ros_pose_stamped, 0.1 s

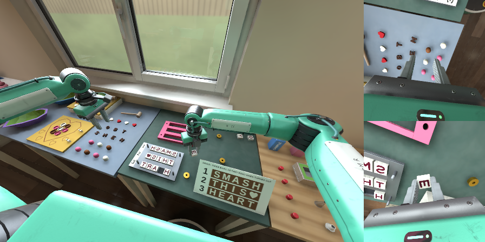R 475 37 60, -14 -8 -99, 47 -88 0, 27. L 446 469 191, 1 0 -100, -100 8 -1, 40. Base. Camera 135 21 586, 71 16 -69, 22 -97 0
right_pose: {position: {x: 0.4755, y: 0.0366, z: 0.0599}, orientation: {x: 0.967, y: 0.241, z: -0.078, w: 0.021}}
right_gripper: {position: 0.0269}
left_pose: {position: {x: 0.4463, y: 0.4685, z: 0.1910}, orientation: {x: -0.677, y: 0.736, z: -0.003, w: 0.003}}
left_gripper: {position: 0.0399}
base: {forward: 0.0000, left: 0.0000, turn_left: 0.000}

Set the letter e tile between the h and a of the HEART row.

right_pose: {position: {x: 0.4538, y: 0.0638, z: 0.0782}, orientation: {x: 0.996, y: 0.027, z: -0.081, w: 0.004}}
right_gripper: {position: 0.0169}
left_pose: {position: {x: 0.4464, y: 0.4687, z: 0.1909}, orientation: {x: -0.677, y: 0.736, z: -0.003, w: 0.002}}
base: {forward: 0.0000, left: -0.0001, turn_left: 0.000}
